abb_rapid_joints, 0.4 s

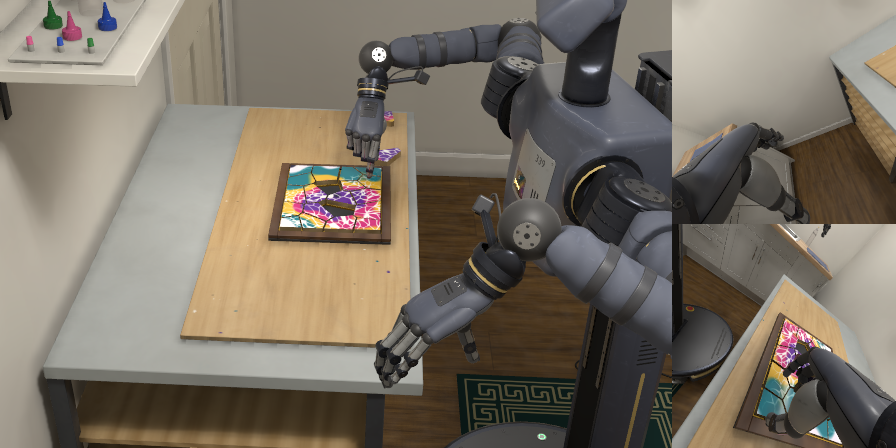R joints 103 117 -108 117 117 -73 -73, 291 -441 898, 0 0 -100, 39 92 0, 38, tips 15 10 124, 15 83 125, 6 44 69, -10 41 61, -22 40 55. L joints 108 94 -80 128 85 -82 34, 421 385 1079, 0 0 -100, -100 0 0, 96, tips 15 12 123, 21 -106 124, 4 -106 125, -13 -107 122, -28 -104 102. Torso joints 647. Base. Camera 726 1244 1867, -17 -82 -54, -98 20 1
T_ROB_R: MoveAbsJ [102.5,116.8,-107.5,116.5,117.4,-73.1,-72.9], vmax, fine, tool0;
T_ROB_R: g_MoveTo 38.1;
T_ROB_R: Set_thumb [14.7,10.3,124.3];
T_ROB_R: Set_index [14.8,82.9,125.2];
T_ROB_R: Set_middle [6.3,43.9,68.8];
T_ROB_R: Set_ring [-10.0,40.7,60.6];
T_ROB_R: Set_little [-21.8,40.0,54.7];
T_ROB_L: MoveAbsJ [108.2,94.0,-79.7,127.8,85.4,-82.0,34.2], vmax, fine, tool0;
T_ROB_L: g_MoveTo 96.0;
T_ROB_L: Set_thumb [15.0,12.0,123.1];
T_ROB_L: Set_index [21.1,-105.7,124.2];
T_ROB_L: Set_middle [4.0,-106.2,125.3];
T_ROB_L: Set_ring [-12.5,-106.9,121.5];
T_ROB_L: Set_little [-28.1,-104.4,102.2];
Set_torso [647.1];
Set_base [0.0,0.0,0.0];

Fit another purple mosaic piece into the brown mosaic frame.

T_ROB_R: MoveAbsJ [103.5,118.8,-105.2,98.2,120.5,-86.2,-89.6], vmax, fine, tool0;
T_ROB_R: g_MoveTo 37.5;
T_ROB_R: Set_thumb [14.9,10.5,124.2];
T_ROB_R: Set_index [14.9,83.5,125.2];
T_ROB_R: Set_middle [6.3,43.8,73.4];
T_ROB_R: Set_ring [-10.0,40.4,65.9];
T_ROB_R: Set_little [-20.6,38.5,58.4];
T_ROB_L: MoveAbsJ [108.2,93.9,-79.7,127.7,85.5,-82.1,34.2], vmax, fine, tool0;
Set_base [0.2,0.2,0.0];
